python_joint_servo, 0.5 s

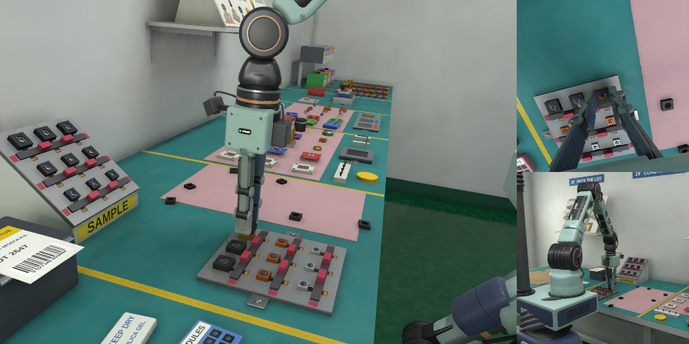R joints -19 38 -1 101 1 40 17, 511 163 41, 1 1 -100, 1 -100 -1, 23. Torso joints 307. Base. Camera 330 708 330, 28 -90 -34, -94 -32 8
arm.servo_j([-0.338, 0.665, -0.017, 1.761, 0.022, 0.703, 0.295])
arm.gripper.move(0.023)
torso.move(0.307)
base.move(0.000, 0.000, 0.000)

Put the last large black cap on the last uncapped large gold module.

arm.servo_j([-0.337, 0.684, -0.017, 1.763, 0.022, 0.682, 0.294])
arm.gripper.move(0.013)
